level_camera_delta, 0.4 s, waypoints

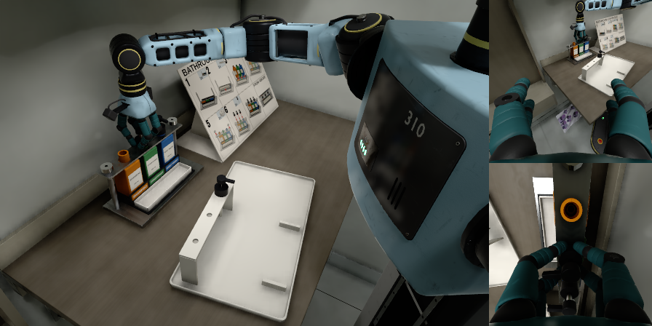R -233 493 689, 0 100 0, -90 0 44, 7, tips 19 -11 130, 19 12 130, -19 9 130, -19 -8 129. L 9 329 38, -43 37 82, 90 8 44, 112, tips 19 66 131, 19 -66 131, -19 -66 131, -19 66 131. Base. Camera 1506, 3 63 78, 100 -5 0

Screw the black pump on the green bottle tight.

R499500500500520500493t499510495i501483492m500485492r500514493 L500500500500500500500 B500500500
